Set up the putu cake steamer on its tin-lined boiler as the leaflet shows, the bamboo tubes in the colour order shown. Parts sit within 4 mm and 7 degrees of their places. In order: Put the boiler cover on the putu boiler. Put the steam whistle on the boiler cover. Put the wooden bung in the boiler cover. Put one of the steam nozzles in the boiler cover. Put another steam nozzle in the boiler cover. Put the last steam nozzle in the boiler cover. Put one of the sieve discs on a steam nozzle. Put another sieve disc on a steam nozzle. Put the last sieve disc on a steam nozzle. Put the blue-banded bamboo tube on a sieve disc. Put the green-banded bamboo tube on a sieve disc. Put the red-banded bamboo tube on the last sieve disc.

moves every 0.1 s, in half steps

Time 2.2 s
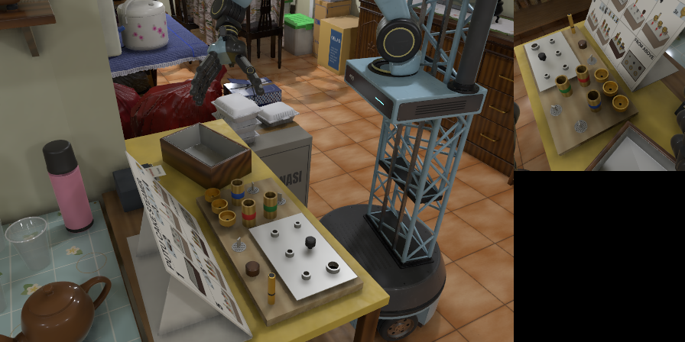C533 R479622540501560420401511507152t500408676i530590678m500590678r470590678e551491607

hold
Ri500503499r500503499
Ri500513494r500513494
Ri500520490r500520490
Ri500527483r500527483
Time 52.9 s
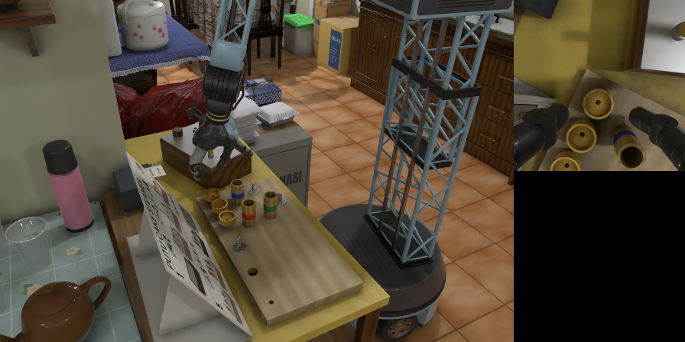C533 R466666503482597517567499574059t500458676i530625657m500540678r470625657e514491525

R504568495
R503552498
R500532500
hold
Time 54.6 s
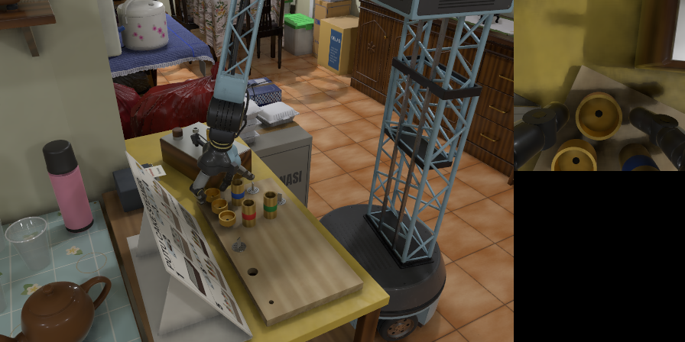C533 R467683503481597517567500574059t500458676i530625657m500540678r470625657e513509520

hold
Rt500502500m500498500
Rt500505500m500495500
Rm500495500
Rt500505500m500495500
Rt500505500m500494500
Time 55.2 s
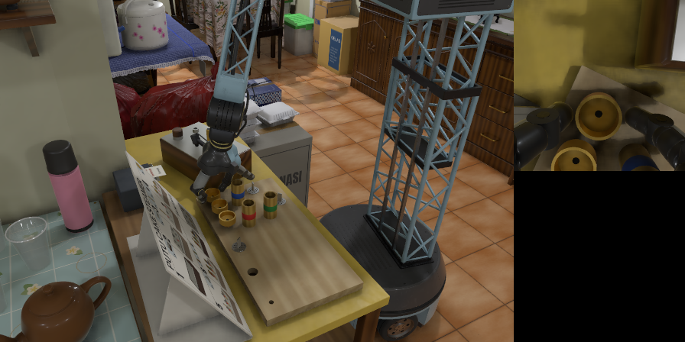C533 R467683503481597517567500574050t500462676i530625657m500535678r470625657e513509520

Rt500505500m500494500
Rt500505500m500495500
Rt500501500m500499500
Rt500503499i500498502m500494498r500499501
Rt500506498i500493506m500488496r500495504
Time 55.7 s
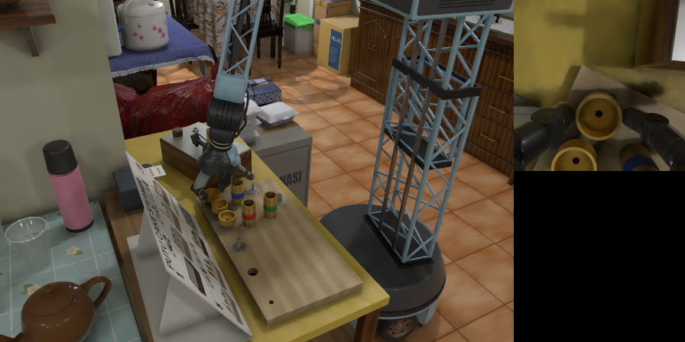C533 R467683503481597517567500574043t500465676i530624657m500531678r470625657e513509520

R500498500t500509498m500486496r500491508
R500484500i500492506
R500468500t500509498i500492506m500487497r500492506
R500448500498496501500i500492506r500492506
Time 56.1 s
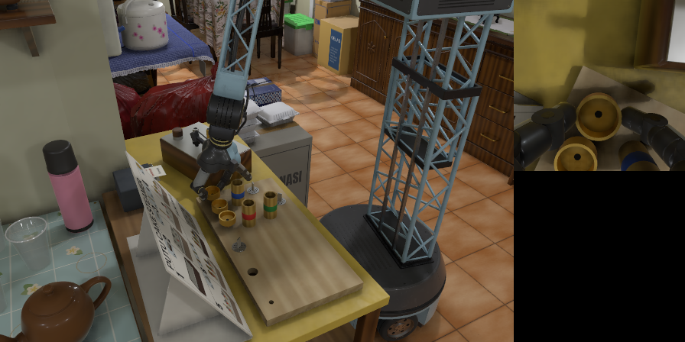C533 R467680503481597517567500574041t500466676i530615665m500530678r470615665e514506520

R501434502500492500500i500492505r500492506
R499414503500482500500i500492505r500493505
R499404506502472499500i500492505r500497502e509408528
R499400506499466498500i500492505e511406534
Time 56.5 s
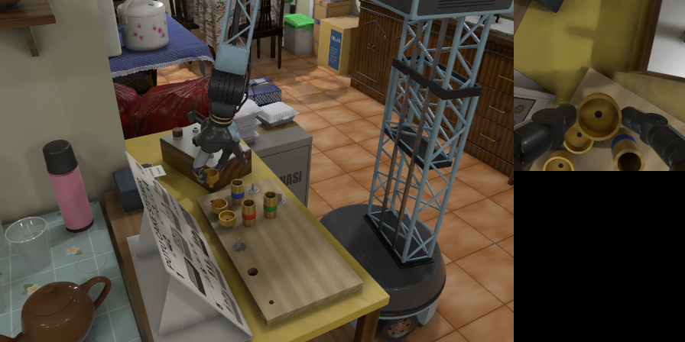C533 R467663504479597514558501582041t500466676i530605671m500530678r470607671e516490524

R499404506499462498500
R497410509502462499500
R495416513502462499500
R495422518500462500500
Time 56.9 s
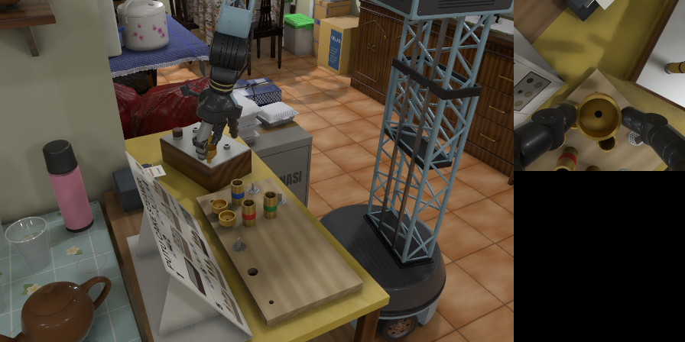C533 R466644505476597508533500594040t500466676i530599675m500530678r470605672e517472533

R492428524500462500500
R489440534500462500500
R482456546499460498500
R479484558499460498500e480478564
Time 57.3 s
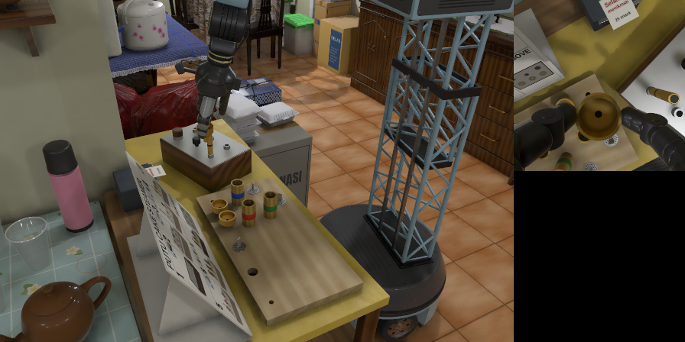C533 R464632511475597501505500600040t500466676i530599675m500530678r470605672e517460546

R477506563500462500500e477496552
R479518565500462500500e474506547
R480520564500462500500
R478518568500462500500
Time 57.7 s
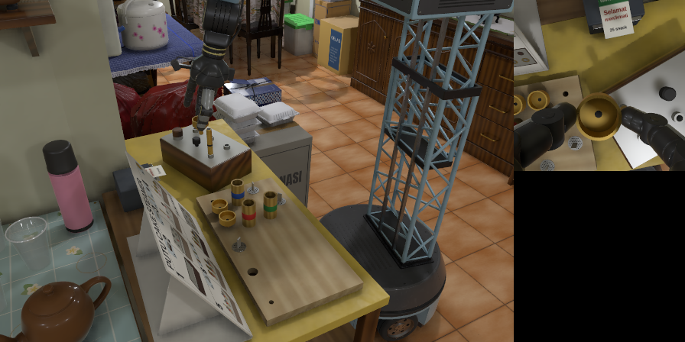C533 R460634524475597494477500597040t500466676i530599675m500530678r470605672e512460556

R480518567500462500500
R480518567500462500500
R481518568499462498500e462520605
R483518567499464498500e464524616
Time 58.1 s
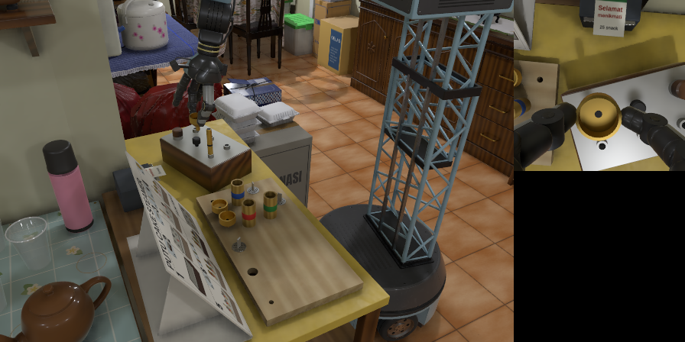C533 R456638538478597488451500587040t500466676i530599675m500530678r470605672e505464573

R483516564498464501500e468528628
R483518564498466501500e471534633
R485518563498468501500e478538633
R483518564499468498500e484544634
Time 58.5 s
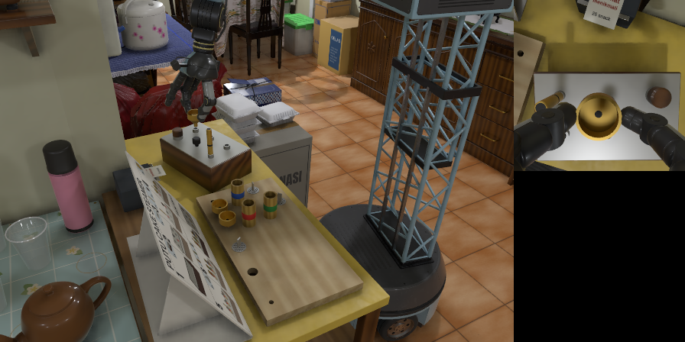C533 R452642551482597483431500572040t500466676i530599675m500530678r470605672e499470599

R485518571499468498500e492546631
R483520574500466500500e498548634
R486524579498468501500e504556635
R486524577498470501500e511566635
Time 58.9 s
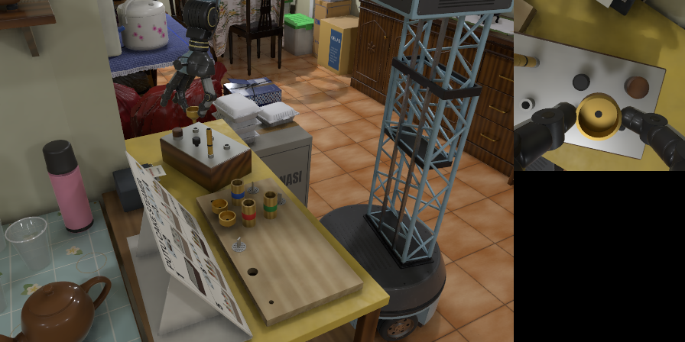C533 R449646565487597479416500555040t500466676i530599675m500530678r470605672e498480625

R488528571500474500500e515564620
R491534562500480500500e513562590
R492534542498486501500e506550556
R497532521
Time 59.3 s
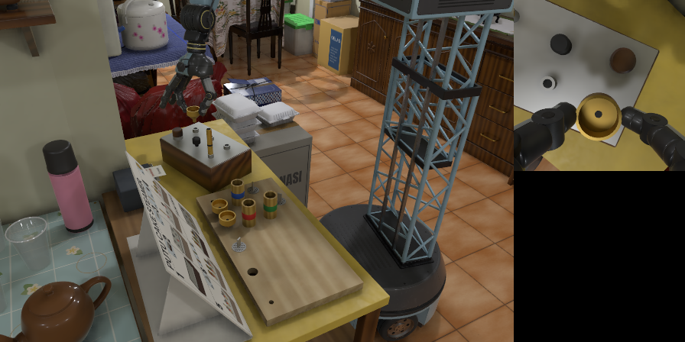C533 R447653578490597477409500541040t500466676i530599675m500530678r470605672e501493644

R500522507
R501512502
hold
hold
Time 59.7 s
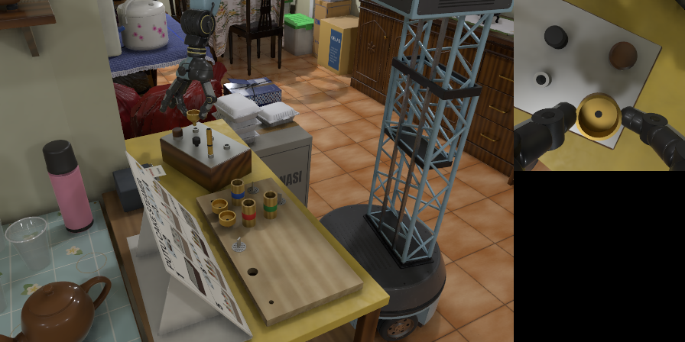C533 R447656579490597477408500540040t500466676i530599675m500530678r470605672e500495645

hold
R502502499
R502506496
R504506495
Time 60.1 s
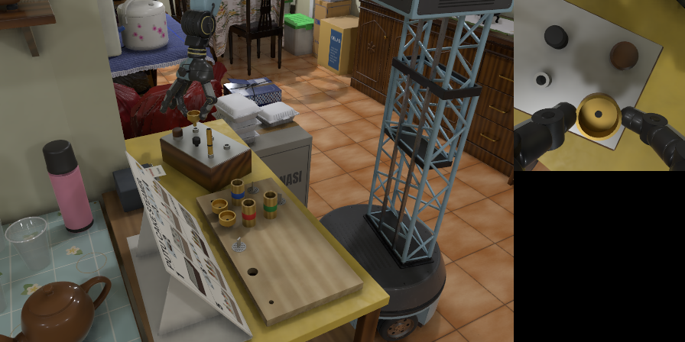C533 R447656579490597477409500540040t500466676i530599675m500530678r470605672e500495644

R502504496
R502504499
R501506502
R501506502
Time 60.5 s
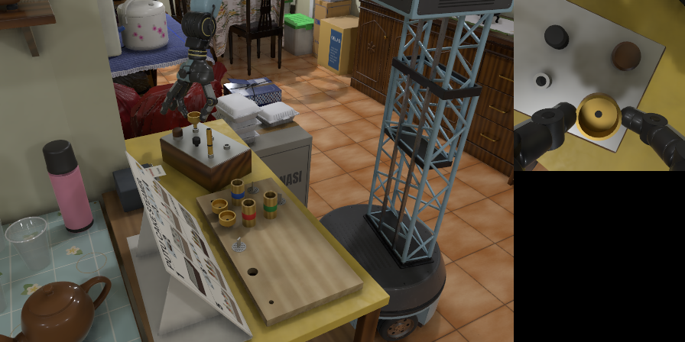C533 R448658578490597477409500540040t500466676i530599675m500530678r470605672e499496644

R500508500
R502510499
R500510500
R500510500
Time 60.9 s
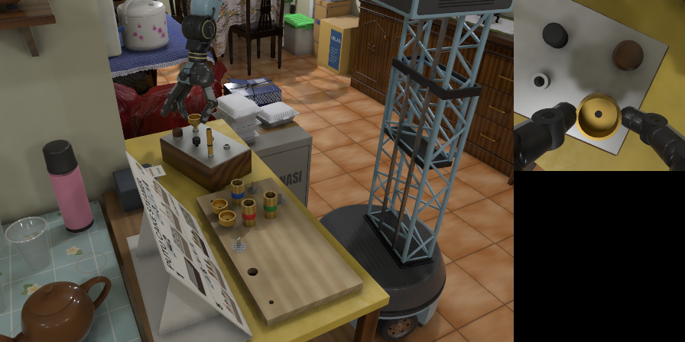C533 R448660578490597477409500540040t500466676i530599675m500530678r470605672e499498643

R500510500
R500512500
R500510500
R500506500
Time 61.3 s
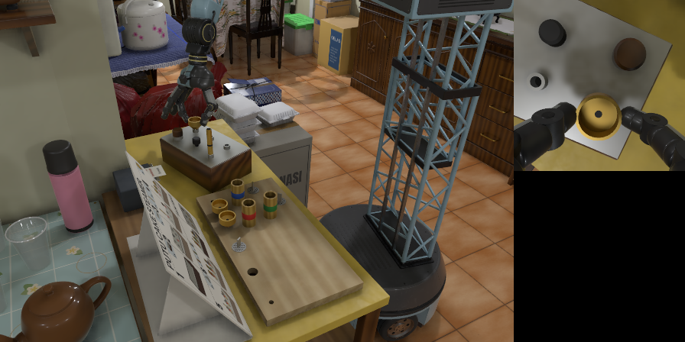C533 R448662578490597477409500540040t500466676i530599675m500530678r470605672e498500643

hold
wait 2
Rt500505499m500493499r500501499
Rt500501500m500499500r500501500
Rt500499500m500501500r500501500
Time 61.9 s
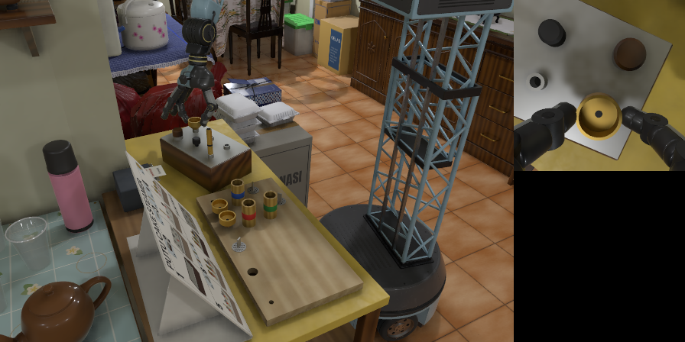C533 R448662578490597477409500540042t500466676i530599675m500531678r470604673e498500643

Rt500499500
Rt500499500
Rt500498500i500502499m500501500r500501499
Rt500494500i500503498m500505500r500503498
Rt500494500i500513492m500508499r500507495
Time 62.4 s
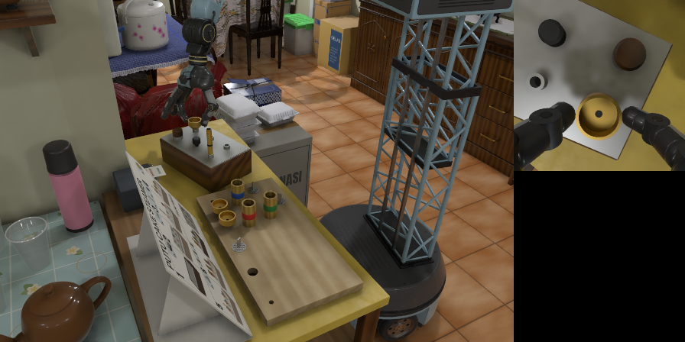C533 R448662578490597477409500540047t500463676i530601674m500534678r470603673e498500643

Rt500496500i500515491m500505500r500515489
Ri500515490r500513491
Ri500511491
Ri500508493r500513490
